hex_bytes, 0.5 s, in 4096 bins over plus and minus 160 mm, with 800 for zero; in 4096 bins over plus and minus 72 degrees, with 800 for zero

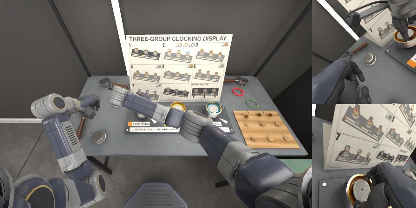R -79 596 425, 0 100 0, 64 0 77, 31, tips 14 15 124, 15 80 126, 6 44 67, -10 41 60, -22 40 54. L -292 538 349, 0 100 1, -19 1 -98, 4, tips 18 -33 106, 18 -61 108, 7 -43 74, -10 -40 66, -21 -39 60. Base. Head 0 53. Camera 659, 0 80 60, 100 0 0

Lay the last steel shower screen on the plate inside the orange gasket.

8098027888008008009B38047C780280682D803800800800800800800800800800800800800800800800F37800800800800800800800800800800800800800800800800800800800800
